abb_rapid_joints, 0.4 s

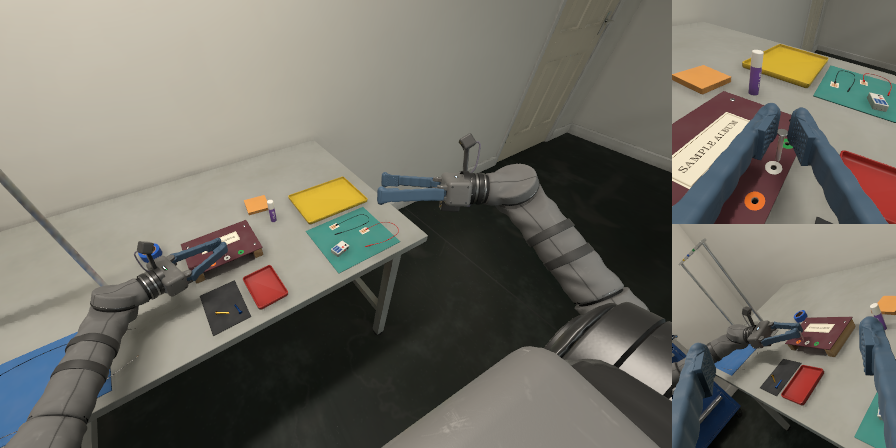R joints -14 49 29 110 -76 69 -59, 483 -374 301, 63 77 -10, 70 -61 -37, 124. L joints 38 11 -32 53 -83 58 -106, 698 -20 93, 38 -92 -13, -92 -38 1, 9. Camera 92 -40 671, 63 -35 -69, -48 -88 0
T_ROB_R: MoveAbsJ [-14.0,48.7,29.2,110.2,-76.2,69.3,-58.6], vmax, fine, tool0;
T_ROB_R: g_MoveTo 124.0;
T_ROB_L: MoveAbsJ [38.5,10.9,-32.1,53.0,-83.1,57.7,-106.3], vmax, fine, tool0;
T_ROB_L: g_MoveTo 8.6;

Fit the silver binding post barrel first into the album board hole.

T_ROB_R: MoveAbsJ [-14.0,48.7,29.2,110.1,-76.1,69.4,-58.7], vmax, fine, tool0;
T_ROB_L: MoveAbsJ [38.4,8.7,-29.9,47.7,-79.9,60.2,-114.6], vmax, fine, tool0;
T_ROB_L: g_MoveTo 8.2;
